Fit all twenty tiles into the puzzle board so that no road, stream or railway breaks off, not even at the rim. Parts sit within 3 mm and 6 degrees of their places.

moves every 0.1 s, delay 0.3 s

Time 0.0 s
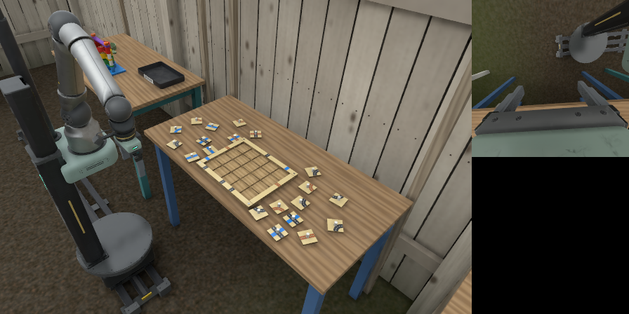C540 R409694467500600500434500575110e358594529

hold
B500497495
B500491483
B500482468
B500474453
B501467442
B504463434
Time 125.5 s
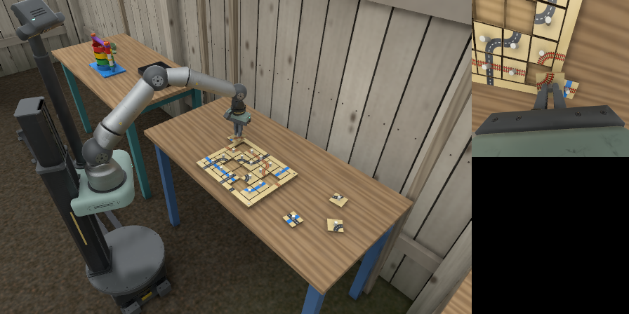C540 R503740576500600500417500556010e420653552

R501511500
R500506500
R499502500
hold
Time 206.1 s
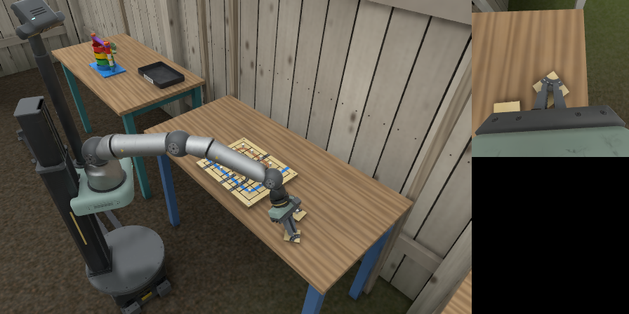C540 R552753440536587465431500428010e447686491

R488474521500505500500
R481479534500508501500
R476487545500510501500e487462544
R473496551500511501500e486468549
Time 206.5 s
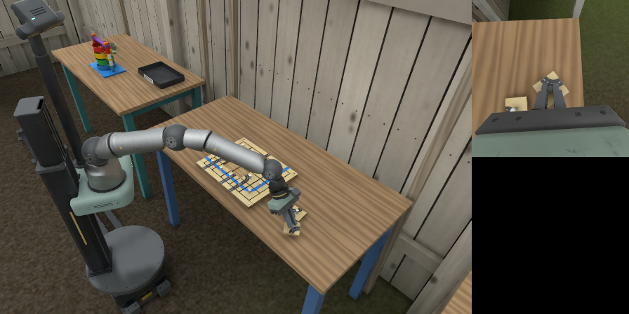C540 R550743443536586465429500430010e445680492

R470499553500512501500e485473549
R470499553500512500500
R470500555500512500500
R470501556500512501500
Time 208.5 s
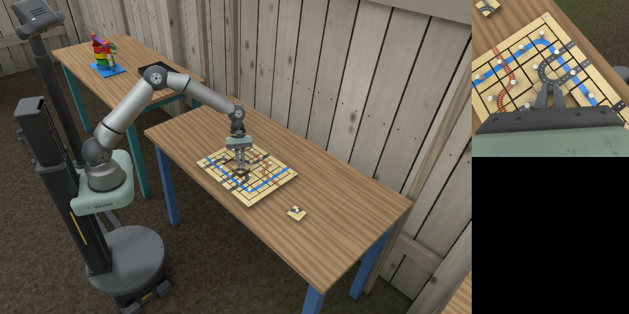C540 R504746527508587451401500483010e419654556

R500502499
R501505499
R501508500
R500509500
R500508500
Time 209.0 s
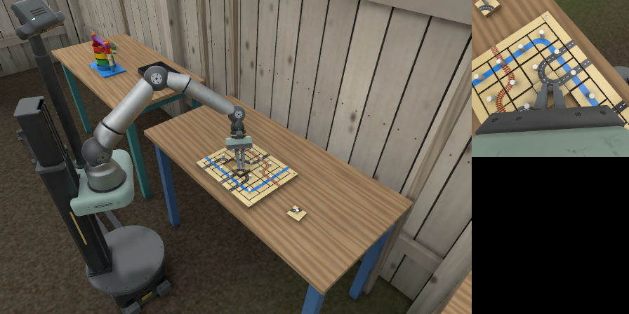C540 R504747526508587451401500483010e419654556

R500506500
R500503501
R500502500500501500520
hold
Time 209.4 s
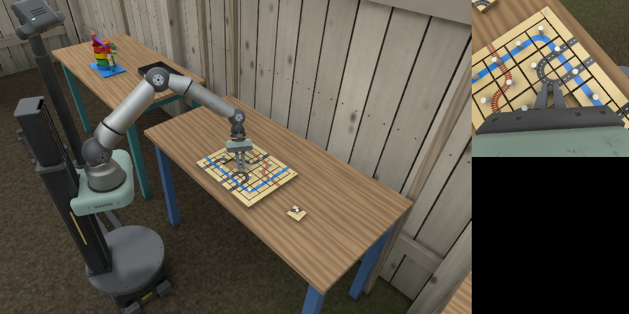C540 R505751526508587451401500483010e420656557

R500501500500500500500
R500500500
hold
hold
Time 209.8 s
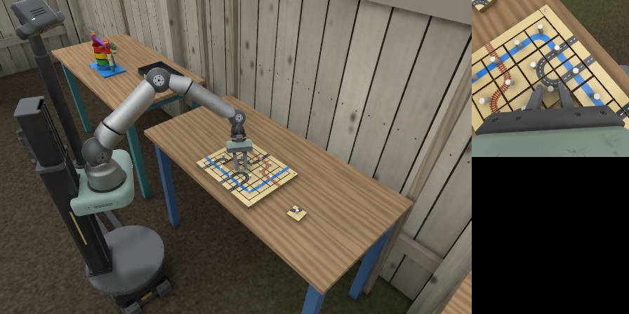C540 R505751526508587451401500484030e421657557

hold
R500495500
R500489499
R503482497500499500500e496494498
R508479492500497500500
R518481480501493501500
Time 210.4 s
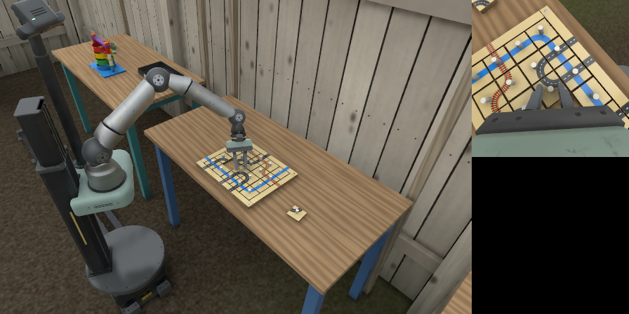C540 R504750526508587451401500484030e420656557

R529486468502488501500
R538493458502485500500
R543498454502483500500
R545500451501482500500
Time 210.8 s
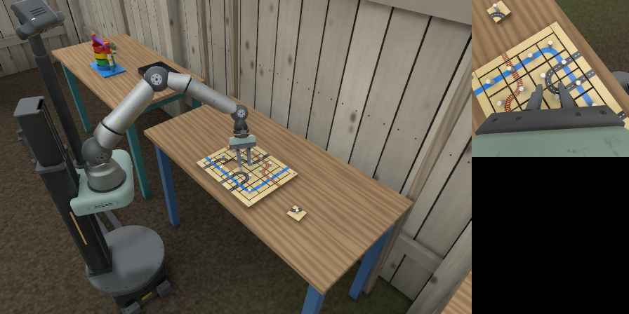C540 R510742520511587452403499476030e420653553

R545500451501482499500e525515461
R545501451500482499500
R544503452500482499500
R543505453499483498500
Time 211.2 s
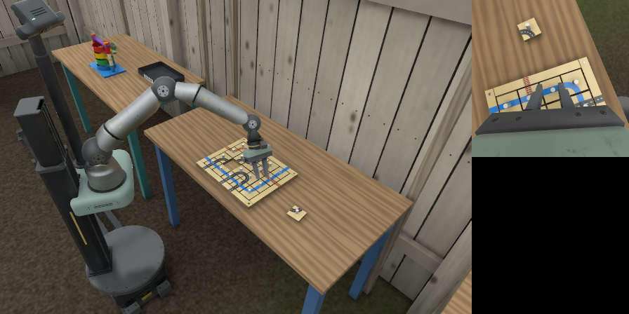C540 R529740500522588459412499452030e430656537

R540507456499484498500
R533509465499486498500
R524509474499490498500
R515506486499494499500
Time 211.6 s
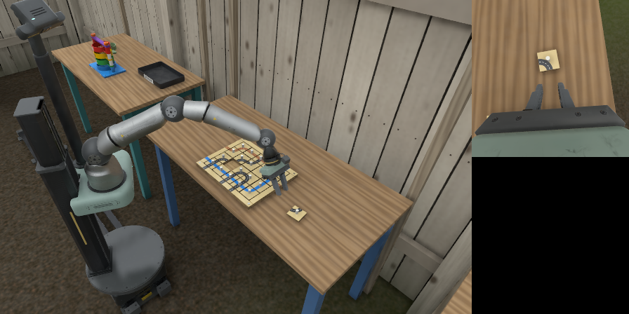C540 R548742479533588465427500431030e441667518

R508504493500497499500
hold
hold
R500501500
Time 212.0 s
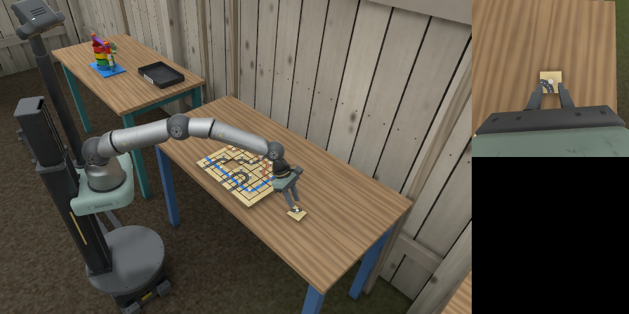C540 R557745469538587468437499422030e447679506

hold
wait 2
R503506498
R505512495
R505517494
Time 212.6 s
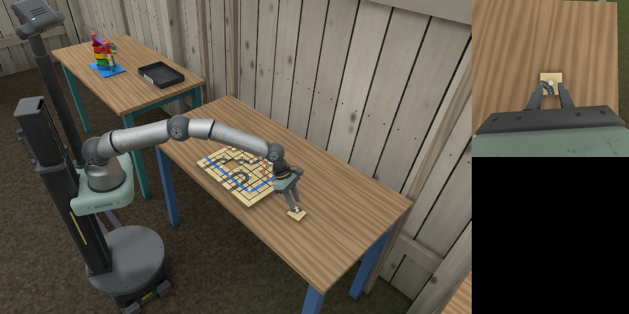C540 R557745469539587469437500422030e447679505

R505516496
R504513498
R501508499
hold
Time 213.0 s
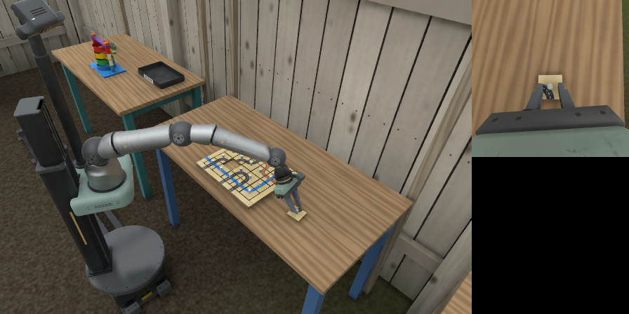C540 R559750467539587469437500422030e448684504

R500501500
hold
R500500500500500500470
hold
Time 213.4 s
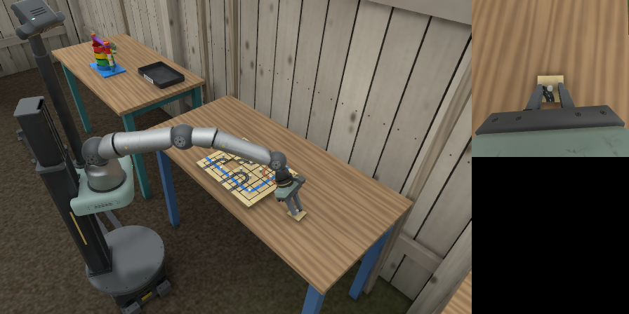C540 R560753467539587469437500422030e449688503

hold
hold
hold
hold
R500494500
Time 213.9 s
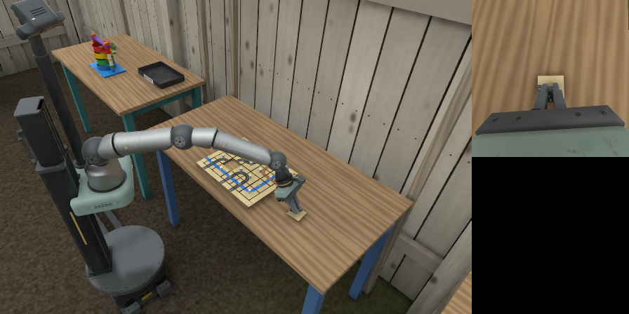C540 R560753467539587469437500422010e449688503

R500486501
R497477503
R493473508
R483473519500501500500
R473479530e481450530
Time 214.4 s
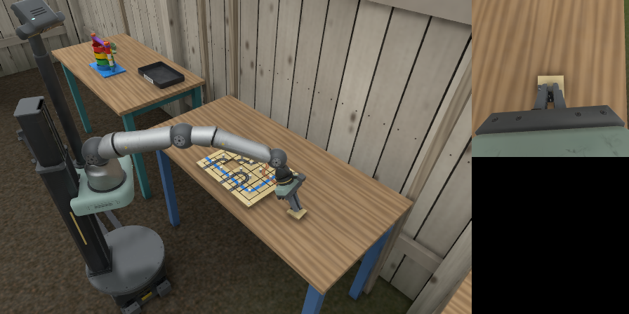C540 R559749467539587469437500422010e449687503

R465487539500502501500
R461495544500503501500
R458499546
R458500546500502501500
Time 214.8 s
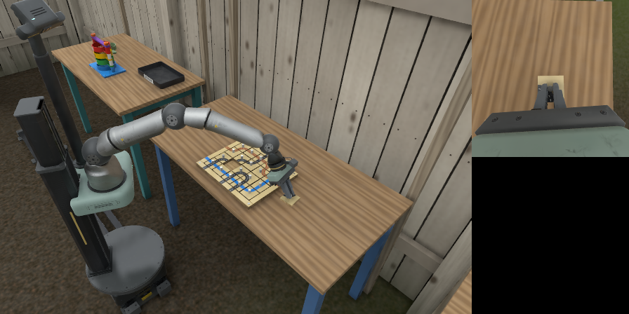C540 R551739477539586469437501423010e443670511

R458501545500503501500
R458501546
R458500546500502501500e469481534
R459501545500503501500e469484533
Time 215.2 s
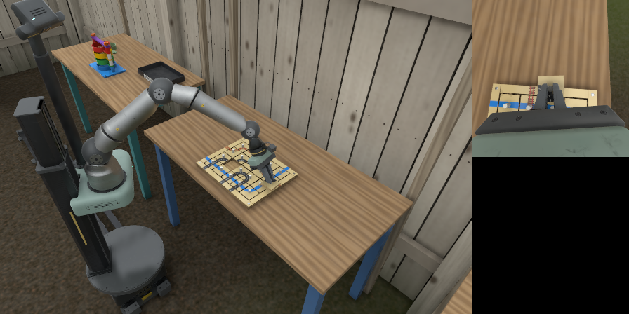C540 R533738497538587467434500425010e430652526

R459501546
R459500545500502500500
R462501543500502500500
R466503538499502501500
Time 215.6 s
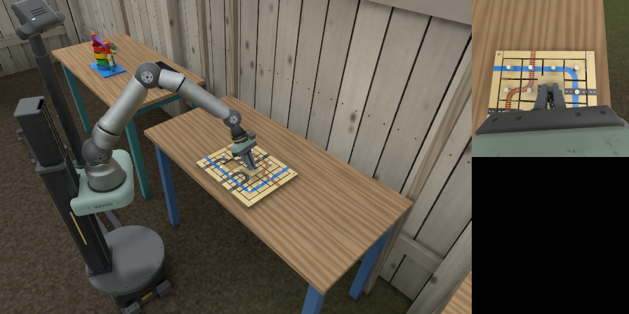C540 R514739517536587466431500427010e416643540

R474507528500502501500
R483512520
R491515510
R496515504
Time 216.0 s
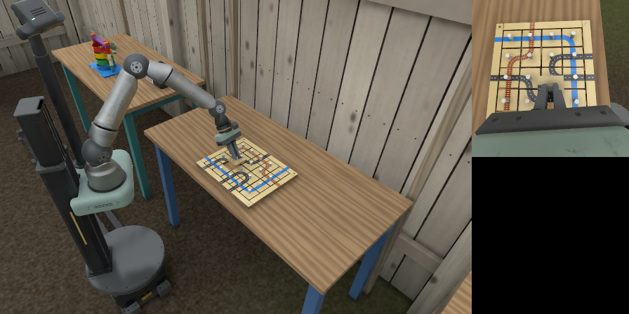C540 R498739535536587465430500429010e403638550

R499510501500500500500
R500506501
R500503500
hold
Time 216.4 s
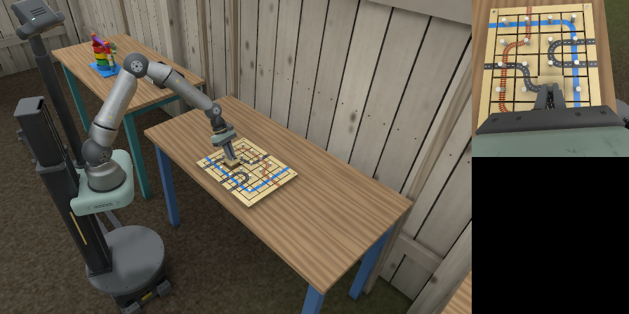C540 R495745538535587465429500430010e402639554

hold
hold
R500503500e500503505
R501506500
R501508501
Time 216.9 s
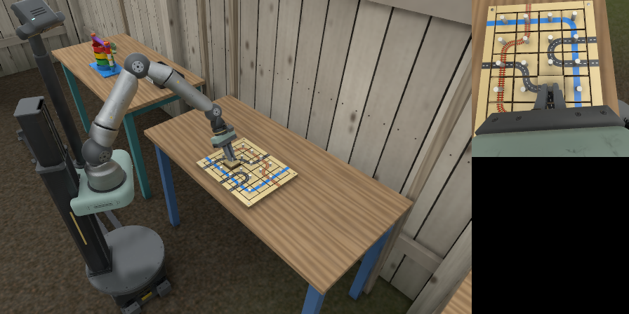C540 R495747538535587465429500430010e403640555

R500508500
R499508500
R500506500
R500503500
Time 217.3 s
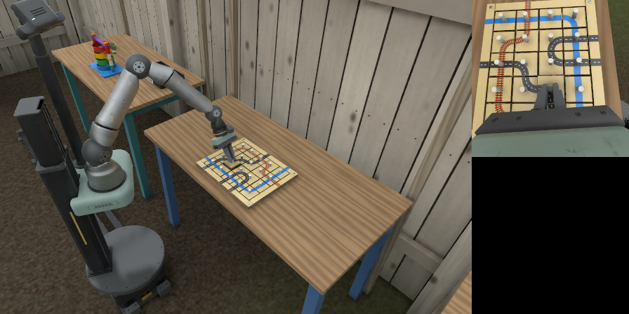C540 R495749539535587465429500430010e403642557

R500502500500500500520
hold
hold
hold
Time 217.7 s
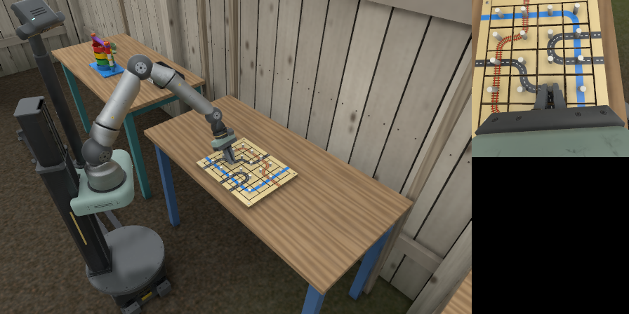C540 R495751539535587465429500430010e404643558

hold
hold
R500492500
R498483500
R490473498
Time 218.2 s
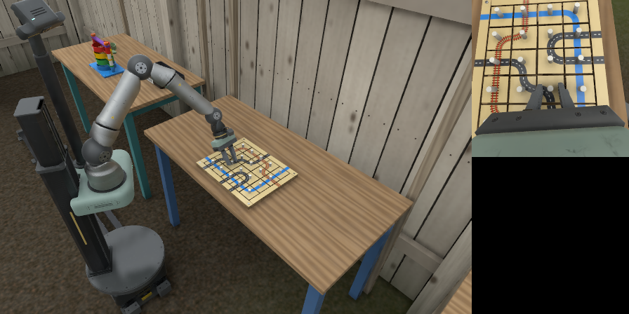C540 R495752539535587465429500430030e404643558

R479466495
R465459493
R456458492
R455464491
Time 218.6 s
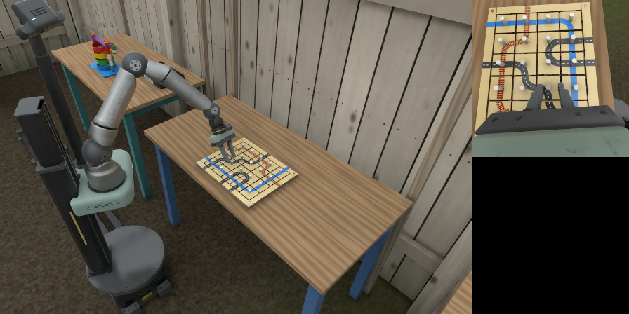C540 R492743538535587465429500430030e400639555

R461473491
R473483494
R485490497
R494496499
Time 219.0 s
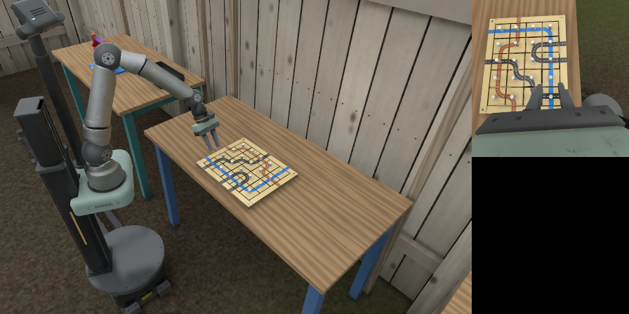C540 R474726534536587465429501429030e382625542

hold
hold
hold
hold
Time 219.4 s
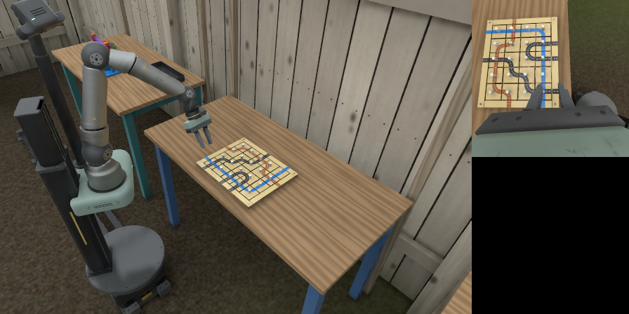C540 R468722533535587465429500430030e374621534

hold
hold
hold
hold
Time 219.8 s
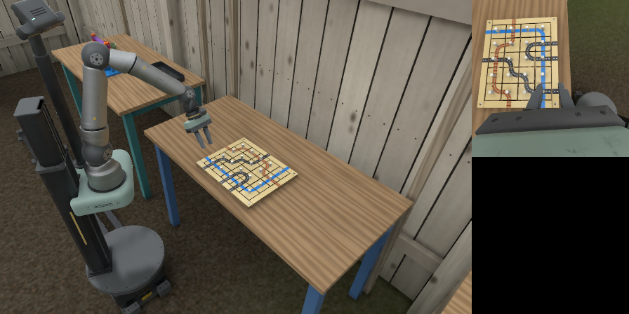C540 R468722533535587465429500430030e374621534

hold
hold
hold
hold
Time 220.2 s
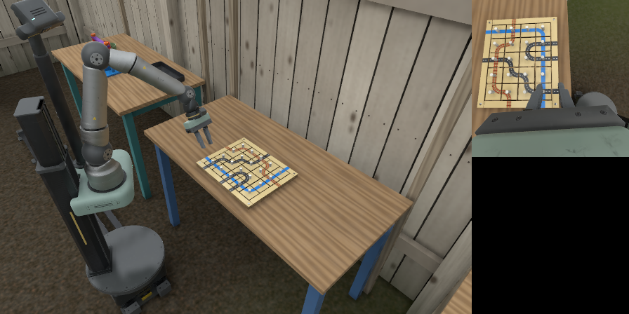C540 R468722533535587465429500430030e375621534

done
